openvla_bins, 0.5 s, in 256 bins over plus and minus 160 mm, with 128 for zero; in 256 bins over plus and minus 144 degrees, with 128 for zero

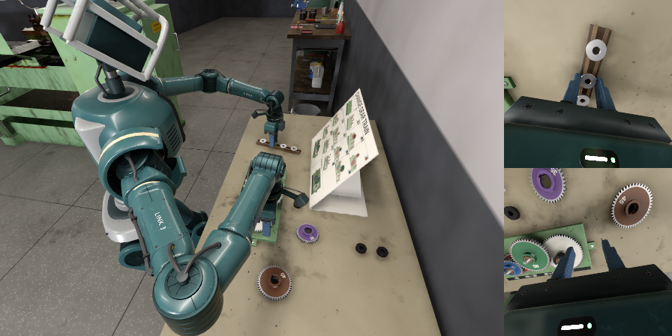R 44 155 695, 3 75 66, -16 66 -74, 50. L 98 -118 1134, 3 75 66, 43 -61 67, 28. Base. Camera 687, -3 -75 -66

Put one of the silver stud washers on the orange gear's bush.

128 128 128 128 128 128 117 127 116 116 128 128 128 0 128 128 128
